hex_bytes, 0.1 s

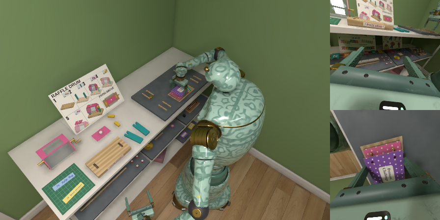R 151 1067 1129, 1 100 -1, -77 1 64, 99. L -101 1157 378, -36 7 93, 93 4 36, 110. Base. Camera 1132, 3 75 66, 100 -4 0

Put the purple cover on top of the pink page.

8207FE8037F28018002B7800800800800800800000800800800
